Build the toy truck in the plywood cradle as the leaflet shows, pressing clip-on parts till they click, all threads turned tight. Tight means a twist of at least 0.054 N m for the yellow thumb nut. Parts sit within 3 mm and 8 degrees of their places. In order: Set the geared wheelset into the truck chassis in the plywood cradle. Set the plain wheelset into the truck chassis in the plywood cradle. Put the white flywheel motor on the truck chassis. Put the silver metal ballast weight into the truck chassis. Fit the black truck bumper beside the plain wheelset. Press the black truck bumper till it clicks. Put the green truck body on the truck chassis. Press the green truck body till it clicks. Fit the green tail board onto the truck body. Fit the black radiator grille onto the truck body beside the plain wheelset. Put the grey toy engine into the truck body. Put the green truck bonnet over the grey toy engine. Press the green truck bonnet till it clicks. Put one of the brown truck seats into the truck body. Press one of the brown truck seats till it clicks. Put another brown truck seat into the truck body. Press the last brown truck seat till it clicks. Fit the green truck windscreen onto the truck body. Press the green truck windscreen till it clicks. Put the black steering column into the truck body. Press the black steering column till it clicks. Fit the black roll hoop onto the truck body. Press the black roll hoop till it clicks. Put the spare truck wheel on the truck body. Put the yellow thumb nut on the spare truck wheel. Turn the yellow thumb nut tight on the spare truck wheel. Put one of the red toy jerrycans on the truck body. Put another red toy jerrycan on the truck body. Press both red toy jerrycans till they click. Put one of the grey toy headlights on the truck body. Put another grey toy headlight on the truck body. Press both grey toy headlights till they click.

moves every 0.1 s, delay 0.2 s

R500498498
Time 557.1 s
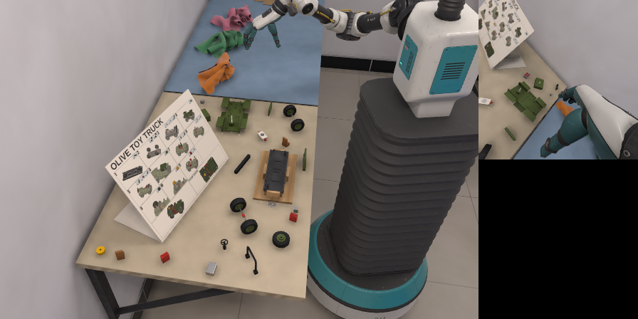C545 R523702610500600500400500493096t515488623i521606624m504606625r487607622l472604602e610698635

hold
Ri501500500r500489501l500498501
Ri502500500m501500500r500458494l502476507
Ri502500500m502500500r502437467l506446496
Rm502500500r503451448l507440468
Rr502479458l505463455
Rl501490466
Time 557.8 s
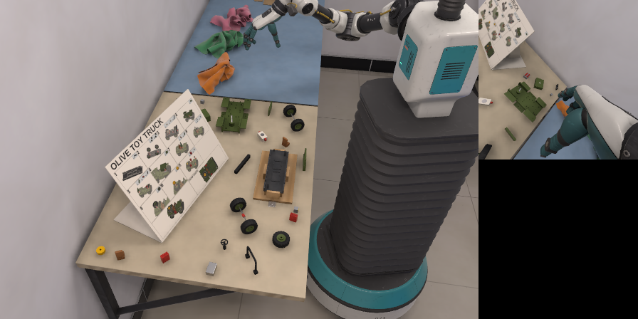C545 R523702610500600500400500494096t515488623i523605624m505606625r489549601l476560605e610698635

hold
Rr500500498l500502495
R500496499r500500498l500501497
R500492499r500500498l501500498e502491502
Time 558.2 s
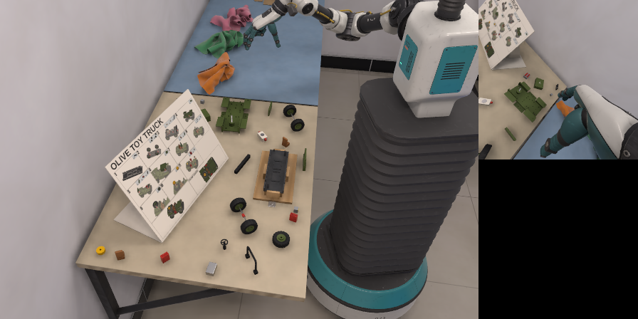C545 R523702610500600500400500494096t515488623i523606624m506606625r490539570l478538563e610698635

R500488499r500500498e502489501
R500490498e502490500
hold
Rr500501499
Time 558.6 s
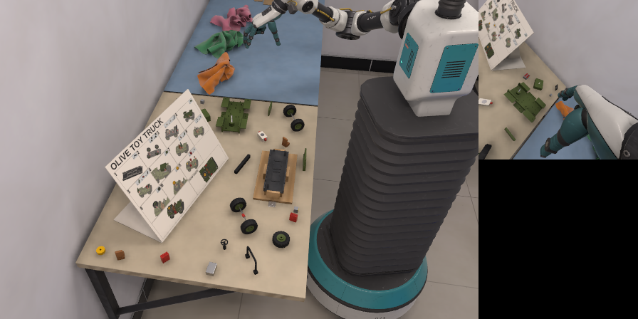C545 R523699610500600500400500494096t515488623i523606624m506606625r490539568l479539560e610695634

R500499499
hold
hold
B500500501
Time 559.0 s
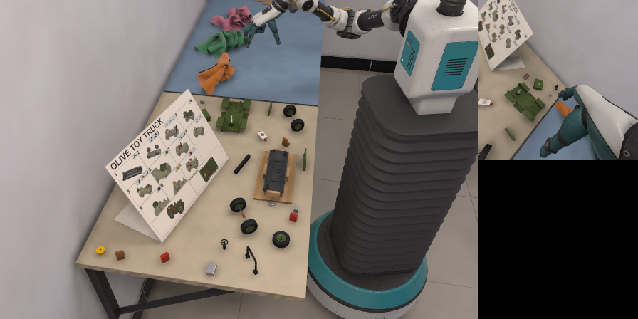C545 R523699610500600500400500494096t515488623i523606624m506606625r490540567l479539560e610695634

B500500505
B500500514
B500501524
B499501533
B499501543
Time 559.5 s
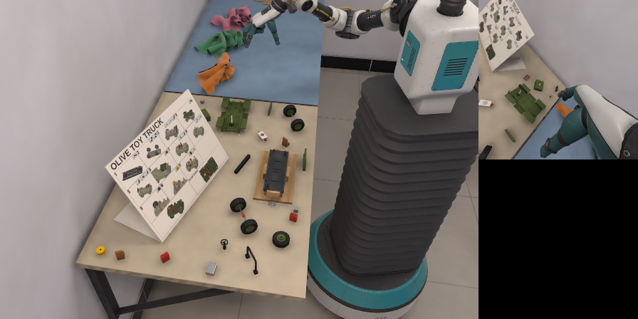C545 R521699606500600500400500491096t515488623i523606624m506606625r490540567l479539560e606695633

B499501552
B499502558
B499502565
B499502572
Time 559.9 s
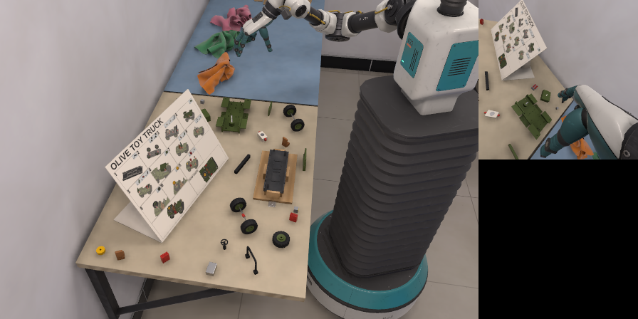C545 R512699589500600500402500478096t515488623i523606624m506606625r490540567l479539560e591695626

B498501577
B498502581
B499502583
B499502584
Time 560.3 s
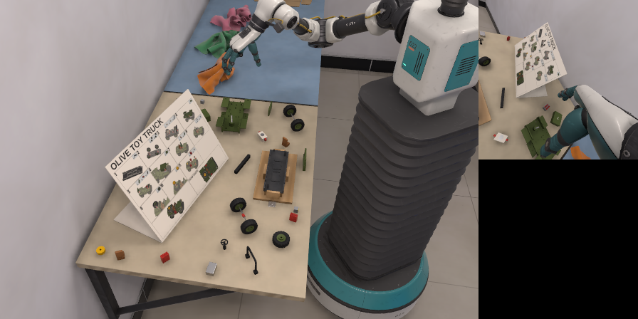C545 R502699563500600500408500460096t515488623i523606624m506606625r490540567l479539560e576696616

B498502584
B498502583
B499502582
B499502579
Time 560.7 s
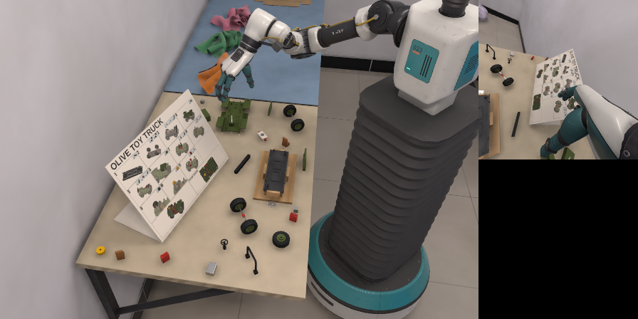C545 R497699527500600500420500439096t515488623i523606624m506606625r490540567l479539560e557696596

B498502574
B498502569
B499501562
B499501555
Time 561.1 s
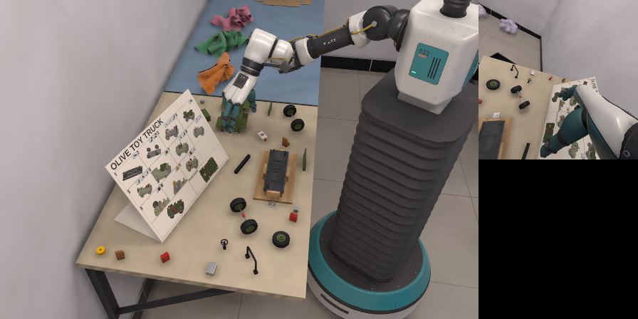C545 R501699493500600500436500423096t515488623i523606624m506606625r490540567l479539560e543696573

B499501546
B500501538
B500501529
B500501519
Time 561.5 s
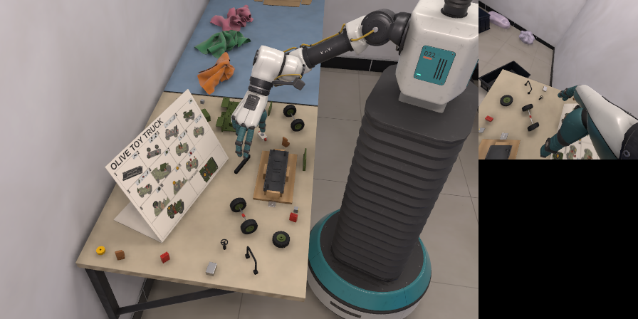C545 R509699470500600500450500413096t515488623i523606624m506606625r490540567l479539560e537695556

B499500510
hold
hold
hold
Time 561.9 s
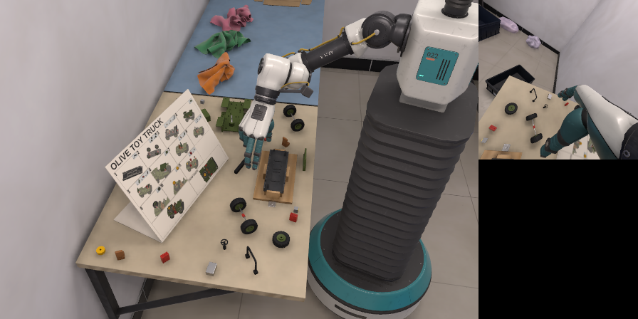C545 R513699461500600500456500410096t515488623i523606624m506606625r490540567l479539560e535695549

hold
hold
R500507497500496500500t500508501i500489501m500492500
R498517495500492500500t500512501i500485501m500488500
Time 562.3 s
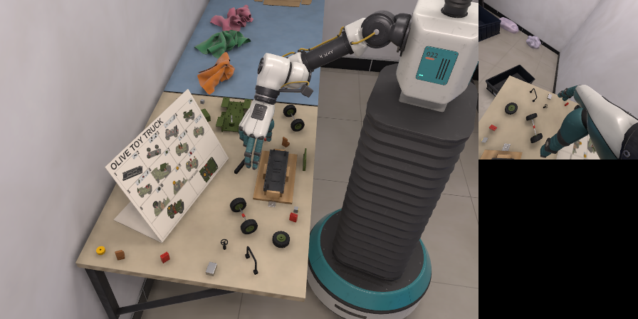C545 R513699461500600500456500410096t515488623i523606624m506606625r490540567l479539560e535695549

R496529492500487500500t500514501i500487500m500488500
R495536490500484500500t500512500i501489500m500488500
R495540489500482500500t500513500i501488500m500488500
R495542489500481500500t500513500i500488500m500488500
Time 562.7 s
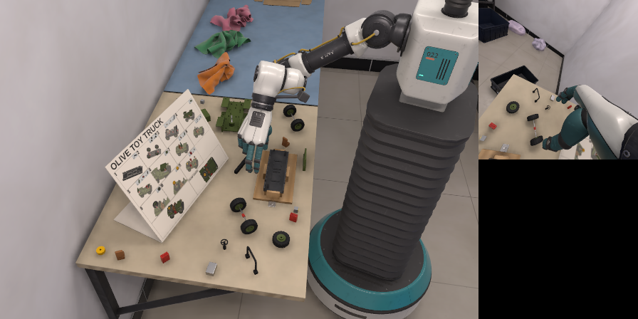C545 R511708459500600500468500405075t515501624i523590625m506593625r490540567l479539560e538699549

R495541489499481500500t500512500i500488500m500488500
R494541489499481501500t500510500i500495500m500488500
R494541490499481501500t500502500i500496500m500495500
R494541490500481500500t500502500m500496500
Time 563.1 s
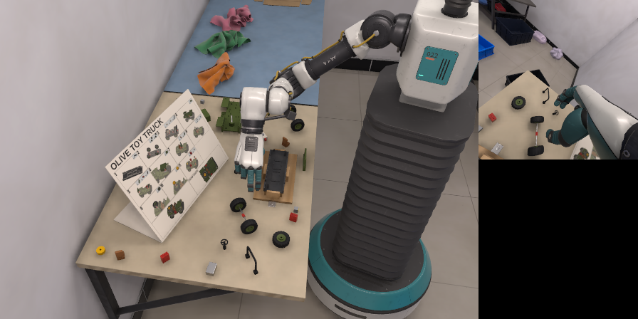C545 R509723456501600500491501400048t515515624i524576625m506580625r490540567l479539560e542705546

R494540490500481500500t500502500i500498500r500500499
R495538490500482501500t501514497i499493499m500492498r500500497l500501498
R497531492499485501500t500505499i500497499m500497499r500500499l500500499
R498522494499489501500t500498500i500501500m500502500l500500501
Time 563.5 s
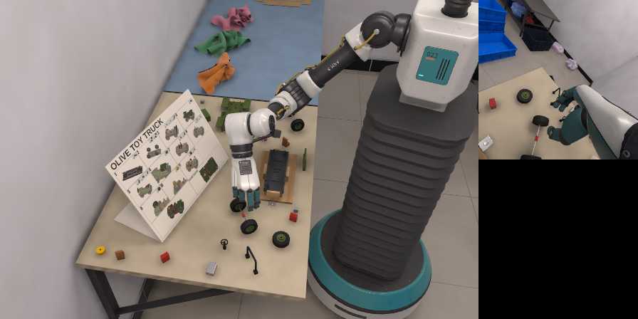C545 R506740452501600500517500401037t515520624i524572625m506572625r490540567l479539560e546710536

R499510498500494501500r500500501l500500501
Ri500503501
hold
hold
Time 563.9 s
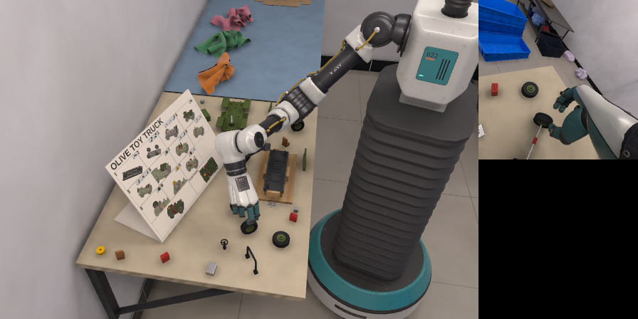C545 R504751449500600500533500406033t515523624i524571625m506571625r490540566l479539560e548711528

R501498500
R501500500
R502506499
R503514500500499500500
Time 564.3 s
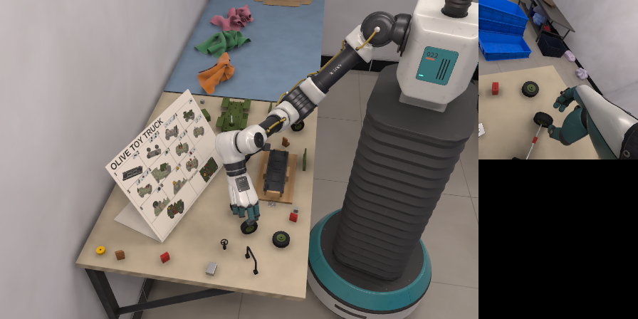C545 R504751449500600500533500406035t515522624i524572626m506572625r490540566l479539559e548711528

R503518500
R503518500500499500500
R502516500
R502513500
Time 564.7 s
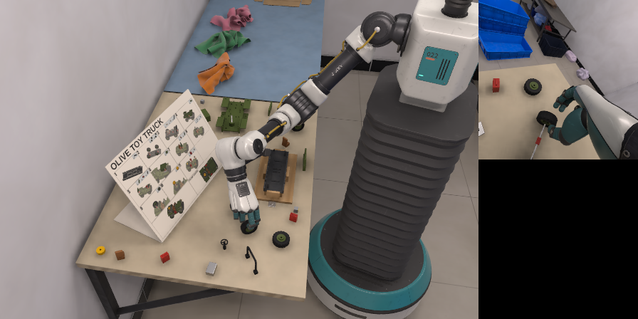C545 R505758448500600500534500406035t515522624i524572626m506572625r490540566l479539559e550712526

R501507500
hold
hold
Rt500504501i500494500m500496501
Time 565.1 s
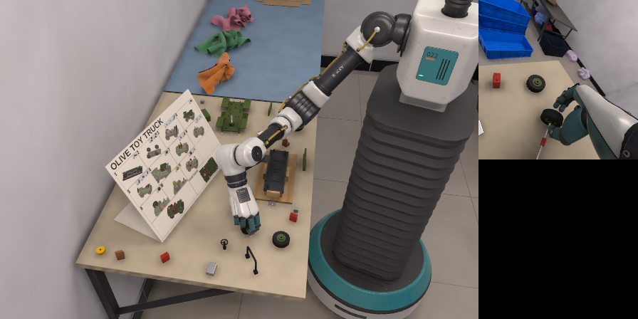C545 R505762448500600500534500406035t515522624i524572626m506572625r490540566l479539559e551713525

hold
Rt500505500i500494500m500495500
Rt500506500i500494500m500494500
Rt500506500i500494500m500494500
Rt500505500i500494500m500494500
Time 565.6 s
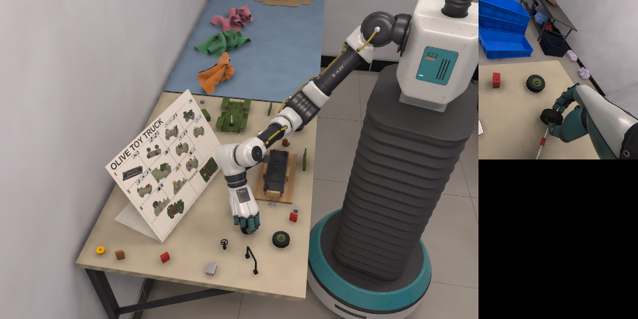C545 R505762448500600500534500406025t515526625i524565626m506567626r490540566l479539559e551713525

Rt500500499i500498500m500494500
Rt500502499i500497499m500499499
Rt501513497i499493498m500496498r500500499l500500499
Rt502523493i498490497m500492496r500500497l501500497
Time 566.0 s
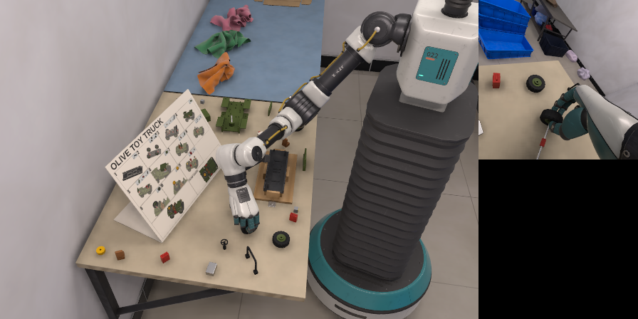C545 R505762448500600500534500406018t515529625i524561626m506561626r490540566l479539559e551713525

R501496501t503528490i498487495m499488495
R501487501i498486495r500500497l501501497
R501476501m499488494r500500497
R501470500i497486495l500500498
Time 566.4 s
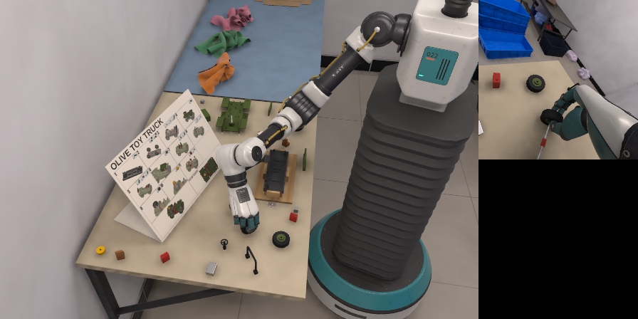C545 R505762448500600500534500406015t515531624i524560626m506561625r490540563l479539557e551713525

R502472501r500500497l500500498
R502481500
Rt503527490m500489495r500501497l500501498
hold
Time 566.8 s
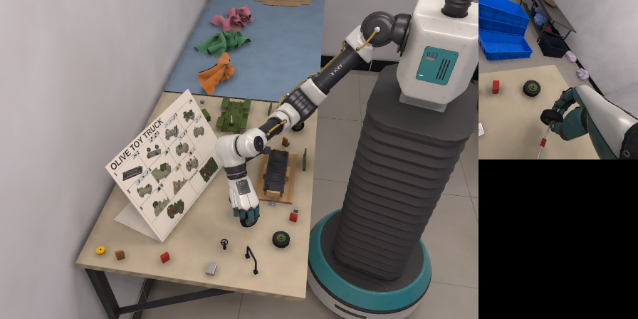C545 R505751449500600500534500406014t515531624i524560626m506560625r490540560l479540554e548711527

hold
Rr500501499l500501498
hold
R502496501
Rr499501499
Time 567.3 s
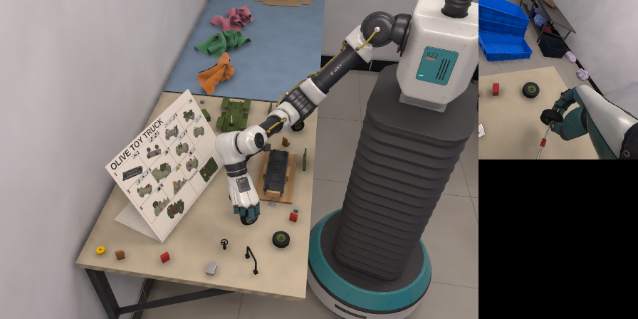C545 R505751448500600500534500406014t515531624i524560626m506561625r490541557l478541552e548711527

hold
hold
R502487500
R503475502500499500500
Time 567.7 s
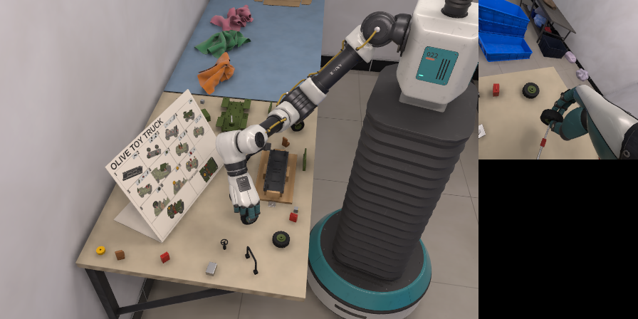C545 R505750449500600500534500406014t515531624i524560626m506561625r490542556l478542551e548711528

R507465508500494500500
R513465515500490500500
R518476522500485500500
R522488526500482500500
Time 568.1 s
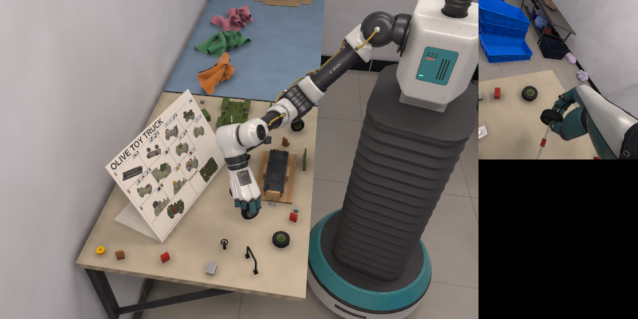C545 R506743450500600500537500407014t515531624i524560626m506561625r490542556l478542551e546709530

R523496527500481499500
R523498527500481499500
R523499527500481500500
R524499528500481500500
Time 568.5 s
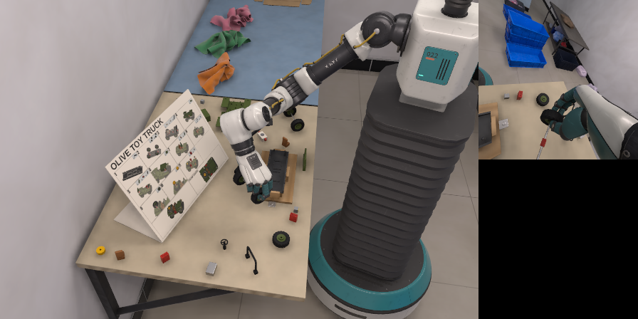C545 R514737459500600500557500418014t515531624i524560626m506561625r490542556l478542551e542706540

R524499527501481500500
R523499527501481499500
R523499527500481499500
R523499528500481499500
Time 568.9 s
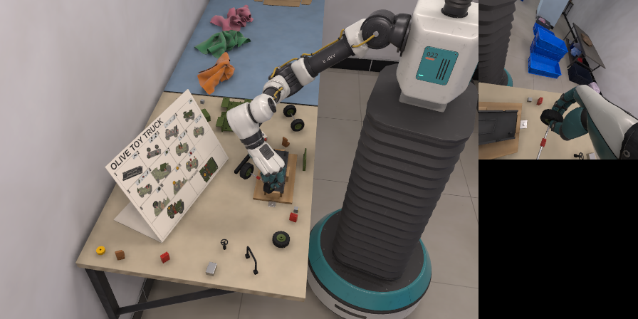C545 R523737469499600500577501436014t515531624i524560626m506561625r490542556l478542551e540702551

R523498528500481500500
R523499527501481500500
R521506525501483500500
R519515522501485500500
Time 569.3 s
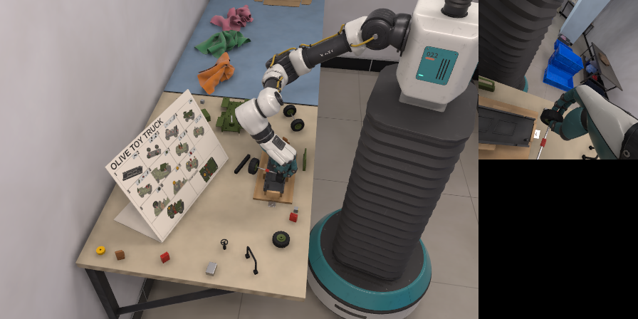C545 R533737482499600500592501461014t515531624i524560626m506560625r490542556l478542551e537693563

R512524513500490500500
R505530504
R501529500
R501523500
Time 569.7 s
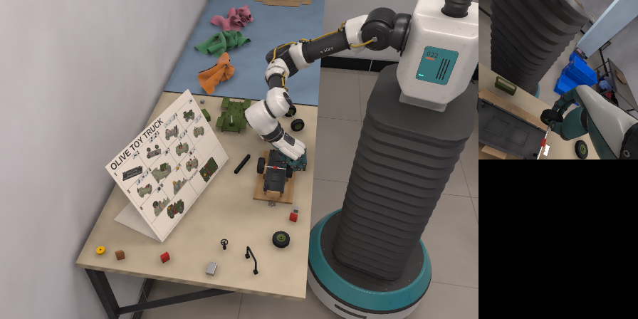C545 R540742489499600500598501478014t515531624i524560626m506561625r490542556l478542551e539695566

R501512500
hold
hold
R501498499
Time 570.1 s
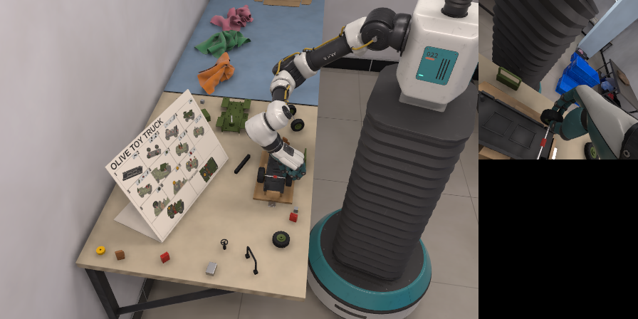C545 R540752489500600500598500479014t515531624i524560626m506561625r490542556l478542551e545703564

hold
R501499499
R501500499
R501502499500499500500
R501506499
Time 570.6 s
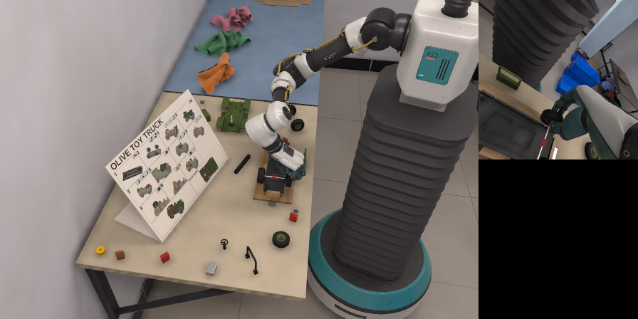C545 R540753489499600500598501479014t515531624i524560626m506561625r490542556l478542551e545704563

R501508499
R501509500
R501509500
R501509500
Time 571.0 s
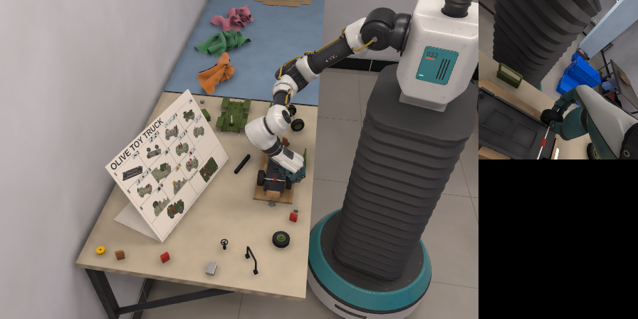C545 R540756489500600500598500479014t515531624i524560626m506561625r490542556l478542551e548707562

R501506500
R501502499
hold
hold
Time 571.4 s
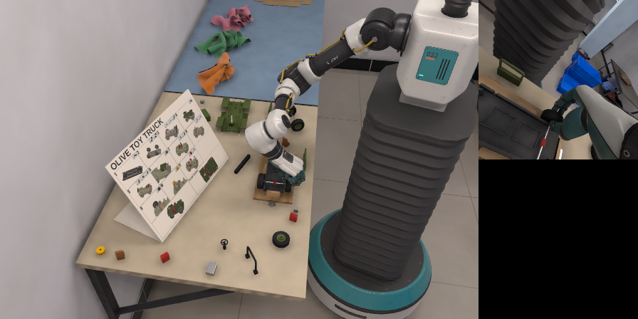C545 R540759489500600500598500479014t515531624i524560626m506560625r490542556l478542551e550709561

hold
hold
hold
R500499499
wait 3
Rt501514496i499492498m500495498
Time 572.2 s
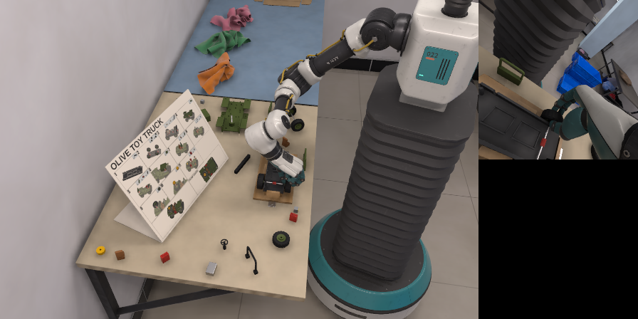C545 R540759488500600500598500479014t515531624i524560626m506561625r490542556l478542551e550709561

Rt501500500i500499500m500499500
Rt500498500i500502500m500502500
Rt500496500i500504500m500504500
Rt500495499i500508499m500507499r500499502l500499501
Rm500505500r501497503l501498505
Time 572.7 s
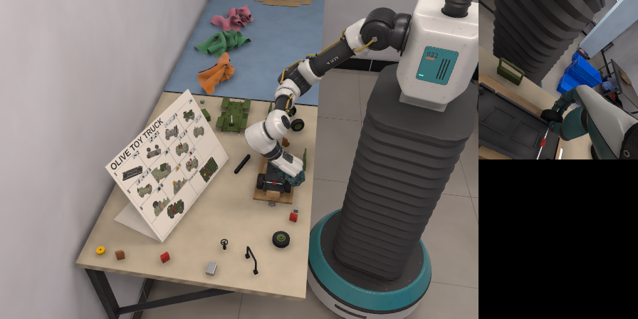C545 R540759488500600500598500479018t516529625i524561626m506562626r490542556l478542551e550709561

Rt500499500i500503500r500499506l500499504
Rr500500504l501498504
R501495500i500499500r500500503l501499504
R501487500r500500502l501499504
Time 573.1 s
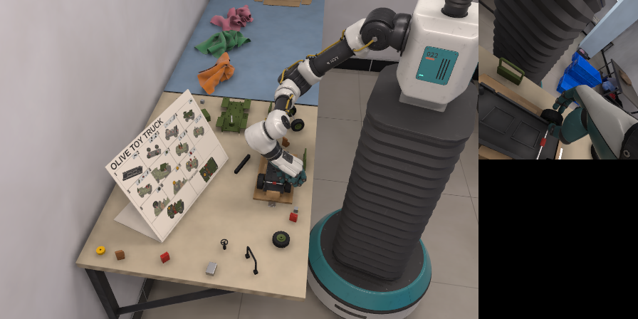C545 R539759488499600500598501479029t515525624i524569626m506568625r490540561l478540555e550709561

R501482500r500500502
R501480500r500500502
R501485500r500500502
R501491500r500500502
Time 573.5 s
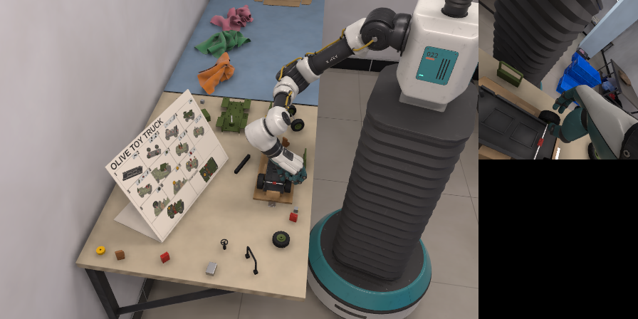C545 R540755488499600500598501479028t515525624i524568626m506568625r490540564l479539559e547707562

hold
hold
hold
R499490498501502500500t500496500i500504500m500504500
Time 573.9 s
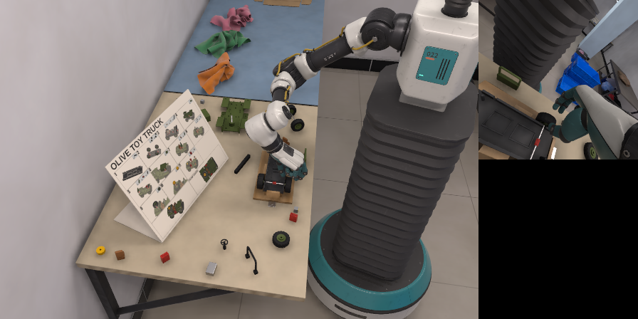C545 R540752489499600500598501479028t515525624i524568626m506568625r490540566l479539559e545704563

R496481497500504500500
R490482494500508500500
R484490492500513500500
R481497491500516500500
R481498491500516500500
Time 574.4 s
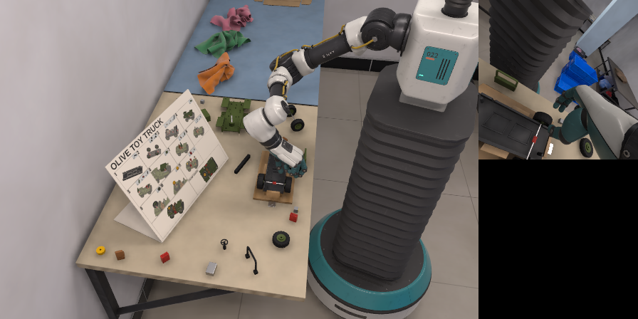C545 R537747487500600500596500472035t515522625i524572626m506572625r490540566l479539559e541698564

R486499492500513500500
R490498494500510500500
R495499497
hold
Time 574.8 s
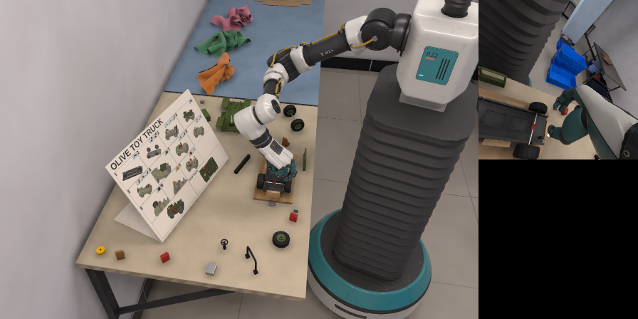C545 R530746484500600501589500454035t515521625i524572626m506572625r490540566l479539559e540696564

hold
hold
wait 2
B495502493
B487506479
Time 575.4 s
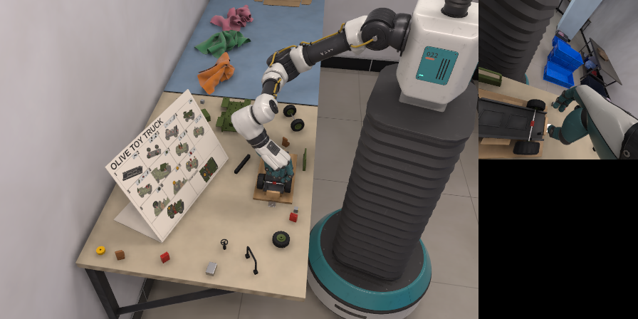C545 R528746484500600501587500451035t515521625i524572626m506572625r490540566l479539559e539696564

B479510464
B471514451
B464517440
B458520431
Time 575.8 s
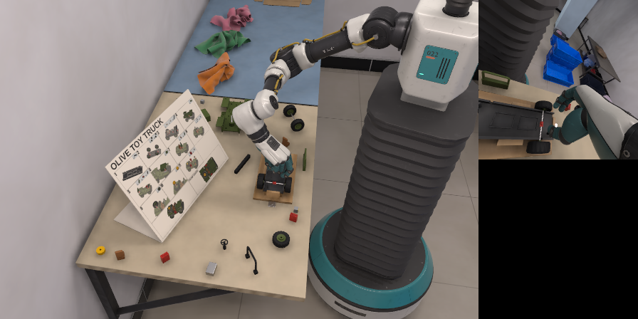C545 R530747493500600501584500446035t515521625i524572626m506572625r490540566l479539559e546695573

B455522425
B455523424
R501498498 B457522426
B459521431
